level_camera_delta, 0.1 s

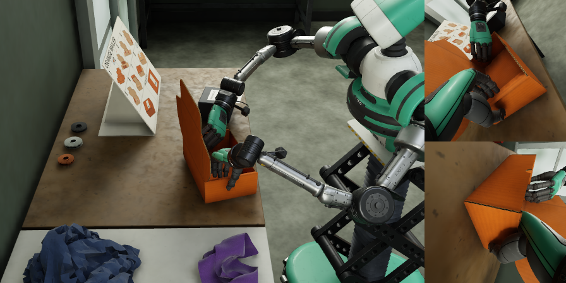R -37 977 1436, -75 65 -16, 27 8 -96, 4, tips 15 39 123, 20 58 124, 4 58 125, -12 58 121, -27 58 109. L 46 952 1227, -19 98 7, 28 12 -95, 32, tips 15 -23 125, 21 -71 126, 4 -69 125, -13 -71 122, -27 -73 109. Base. Camera 1011, 0 56 83, 100 -1 0

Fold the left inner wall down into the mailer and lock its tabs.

R498507500500500500496t503525488i500486495m500492496r500499500l500500500 L498503499499499500499t500500500i500501499m500501500r500500500l500500500 B500500500
